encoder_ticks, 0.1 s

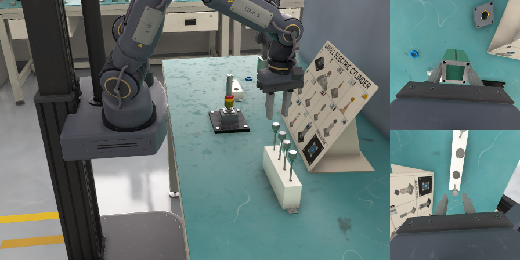R joints 16 23 11 97 -28 61 -93, 459 -304 184, 0 0 -100, -98 -20 0, 35. L joints 5 45 11 75 -31 65 20, 573 213 141, 1 0 -100, 3 -100 0, 57. Torso joints 529. Base. Camera 136 -1270 680, 9 87 -48, 99 -11 -1
2234,2308,2178,3156,1730,2742,987,35,2101,2564,2177,2901,1691,2782,2273,57,529,0,0,2048

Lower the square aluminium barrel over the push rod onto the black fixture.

2234,2308,2178,3156,1730,2742,987,35,2059,2507,2191,2970,1697,2795,2332,47,529,0,0,2048
